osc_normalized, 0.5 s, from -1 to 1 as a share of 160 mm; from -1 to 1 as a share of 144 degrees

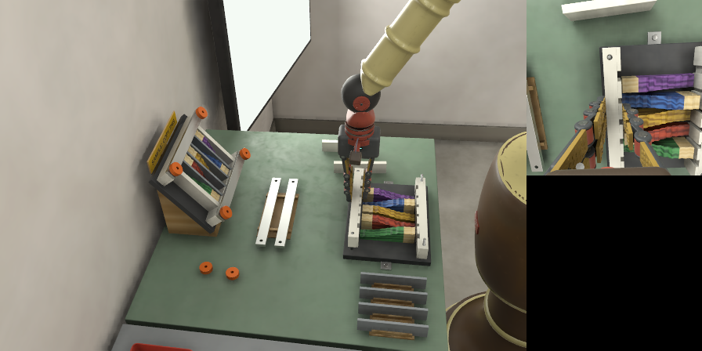R 499 45 75, 0 0 -100, -100 -1 0, 22. Base. Camera 451 1081 1022, 20 -73 -65, -98 -19 -8

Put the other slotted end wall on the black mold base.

[0.000, 0.000, -0.102, 0.000, 0.000, 0.000, 0.81, 0.000, 0.000, 0.000]
